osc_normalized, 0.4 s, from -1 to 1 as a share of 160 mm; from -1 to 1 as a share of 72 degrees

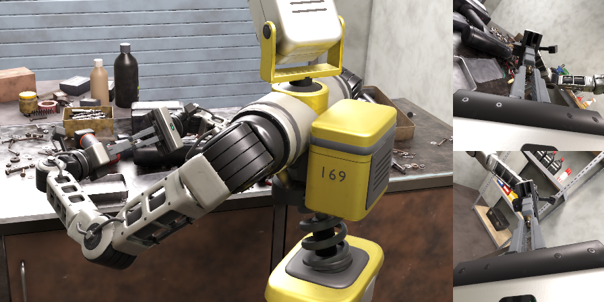R 490 -108 1015, 15 99 0, 54 -8 84, 9. L 496 -67 1015, -15 -99 0, -81 12 57, 12. Camera -402 1095 1619, 44 -81 -39, -87 -48 3

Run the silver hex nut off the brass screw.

[0.001, -0.003, -0.002, -0.030, -0.182, -0.001, 1.00, -0.002, 0.000, 0.002, 0.027, 0.182, -0.001, 1.00]
